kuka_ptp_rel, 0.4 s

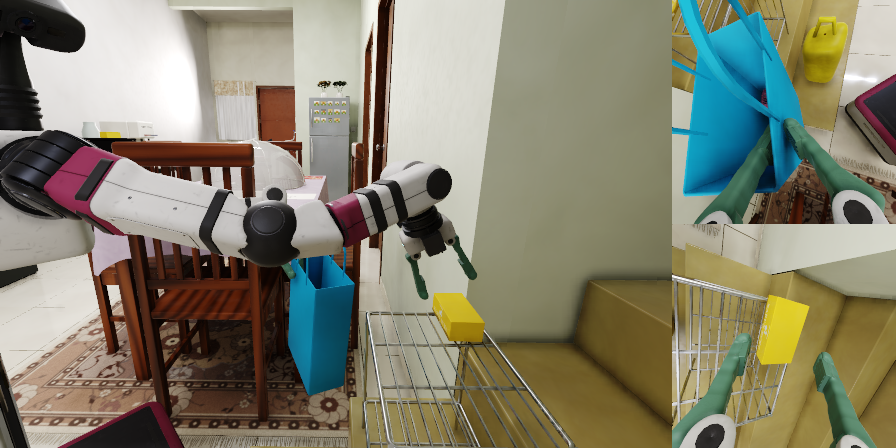R joints 47 58 49 -141 83 -68, 569 -529 412, 38 -24 -89, 63 -64 44, 78. L joints 64 -13 32 -143 82 -84, 488 -173 338, -12 -57 -81, -95 31 -8, 2. Torso joints 520. Camera 51 -762 663, 68 69 -26, 71 -70 1

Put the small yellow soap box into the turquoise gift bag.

R: PTP_REL {A1 1.33, A2 -1.72, A3 -12.49, A4 2.98, A5 -8.26, A6 -6.66}
L: PTP_REL {A1 -0.03, A2 0.01, A3 0.05, A4 0.01, A5 0.02, A6 -0.01}
L: GRIP(0.0)
